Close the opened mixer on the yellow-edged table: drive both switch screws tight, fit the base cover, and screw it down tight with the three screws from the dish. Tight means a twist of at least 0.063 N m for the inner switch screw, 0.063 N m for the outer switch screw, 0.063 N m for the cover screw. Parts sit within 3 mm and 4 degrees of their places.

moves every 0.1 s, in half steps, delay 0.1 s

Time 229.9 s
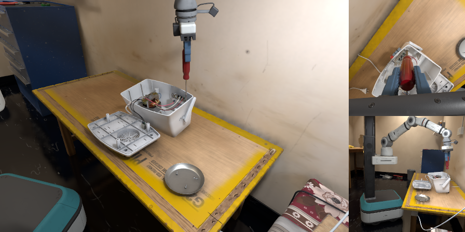C531 R511557436510599511507510401025e423466398

R499506501
hold
R499506501501508501500
R500508500506550505500
R500508497509594511500
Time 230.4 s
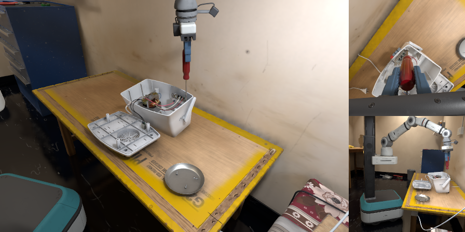C531 R511557436509599511505511401025e423466398

R498510496512616514500
R497510497512620514500
R496510499512620514500
R496510499512622514500
R494510500513622512500
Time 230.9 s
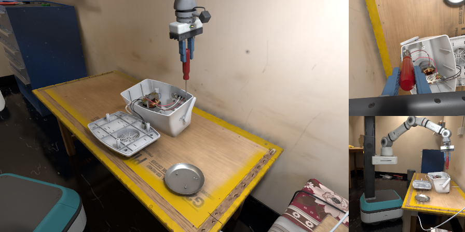C531 R511557435509599510420513441025e423466398

R494508500513622512500
R494508503513622512500
R496508504513622512500
R497508506512620514500
R497508506513620512500
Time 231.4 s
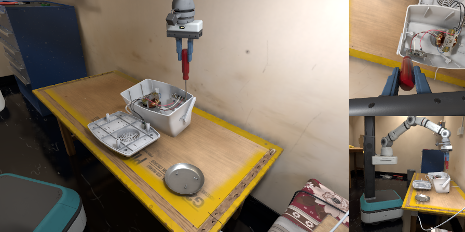C531 R509557435509599510411504546025e422465398

R497508506513622512500
R499508507513622512500
R502508507512622514500
R502508507510616512500
R500508506509590508500
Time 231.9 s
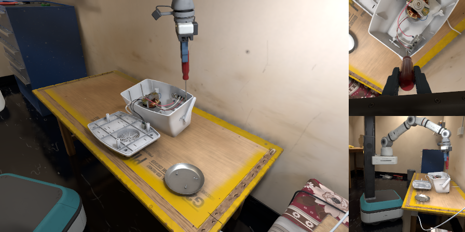C531 R508557436508599510500490599025e422465398

R502508504506560505500
R503508503506546505500
R501508501506542505500
R501508501504542504500
R501508501504542504500
